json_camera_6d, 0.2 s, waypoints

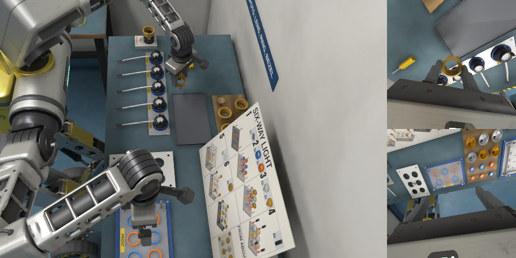R -106 188 795, -7 56 83, 11 83 -55, 110. L -49 -181 1304, -7 49 87, -65 64 -42, 46. Base. Camera 1081, 7 -56 -83
{"right": {"position": [-0.106, 0.188, 0.795], "rotation": [0.991, -0.053, 0.123, 0.112, 0.830, -0.546], "gripper": 0.110}, "left": {"position": [-0.049, -0.181, 1.304], "rotation": [0.760, 0.591, -0.270, -0.645, 0.641, -0.416], "gripper": 0.046}, "base": [0.000, 0.000, 0.000]}

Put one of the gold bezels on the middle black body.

{"right": {"position": [-0.106, 0.188, 0.795], "rotation": [0.991, -0.053, 0.123, 0.112, 0.829, -0.547], "gripper": 0.110}, "left": {"position": [-0.101, -0.189, 1.309], "rotation": [0.759, 0.599, -0.255, -0.646, 0.644, -0.410], "gripper": 0.043}, "base": [0.000, 0.000, 0.000]}
